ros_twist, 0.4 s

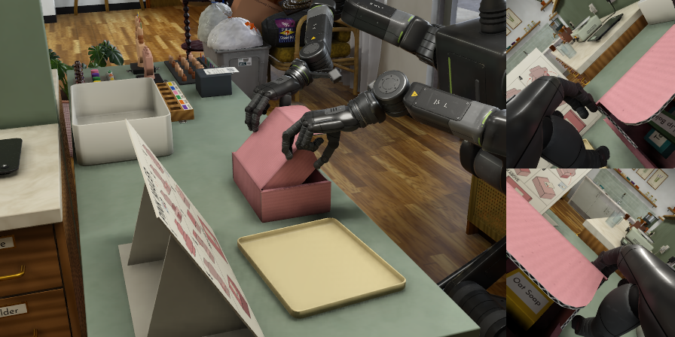R 586 -102 126, 38 14 -91, 86 30 41, 47, tips 15 16 125, 24 79 125, 6 77 126, -10 40 66, -22 39 60. L 575 146 143, 37 -14 -92, -86 32 -39, 46, tips 15 -16 124, 24 -78 125, 6 -77 125, -10 -40 66, -22 -39 59. Base. Camera 996 1284 636, -24 -89 -39, -96 28 -3

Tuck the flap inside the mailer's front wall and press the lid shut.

right_twist: {linear: {x: -0.001, y: 0.001, z: 0.000}, angular: {x: 0.00, y: 0.00, z: 0.00}}
right_gripper: {position: 0.046}
right_thumb: {thumb_x: 0.000, thumb_y: 0.000, thumb_z: 0.000}
right_index: {index_x: 0.000, index_y: -0.003, index_z: -0.001}
right_middle: {middle_x: 0.000, middle_y: 0.000, middle_z: 0.000}
right_ring: {ring_x: 0.000, ring_y: 0.000, ring_z: 0.000}
right_little: {little_x: 0.000, little_y: 0.000, little_z: 0.000}
left_twist: {linear: {x: -0.050, y: -0.034, z: 0.165}, angular: {x: 0.03, y: 0.08, z: -0.01}}
left_gripper: {position: 0.047}
left_thumb: {thumb_x: 0.000, thumb_y: 0.000, thumb_z: 0.000}
left_index: {index_x: 0.000, index_y: 0.000, index_z: 0.000}
left_middle: {middle_x: 0.000, middle_y: 0.000, middle_z: 0.000}
left_ring: {ring_x: 0.000, ring_y: 0.000, ring_z: 0.000}
left_little: {little_x: 0.000, little_y: 0.000, little_z: 0.000}
cmd_vel: {linear: {x: 0.000, y: 0.000}, angular: {z: 0.000}}
